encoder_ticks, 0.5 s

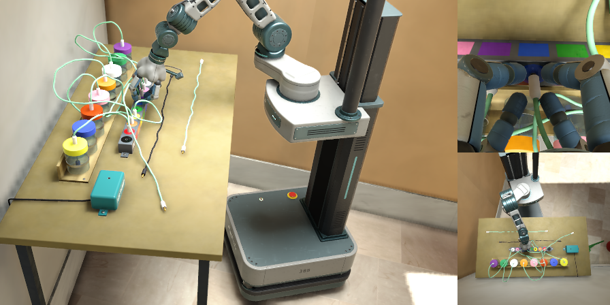R joints 64 -71 30 107 8 23 -28, 604 -142 70, 35 -9 -93, 82 51 25, 29, tips 0 -24 157, 24 0 158, 0 24 157, -24 0 157. Torso joints 581. Base. Camera 734 1453 1049, -23 -76 -61, -97 24 6
2781,1243,2395,3266,2142,2306,1728,29,0,-24,157,24,0,158,0,24,157,-24,0,157,581,0,0,2048

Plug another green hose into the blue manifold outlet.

2780,1243,2400,3269,2144,2298,1734,0,0,-3,151,-3,0,147,0,-3,147,3,0,147,581,0,0,2048
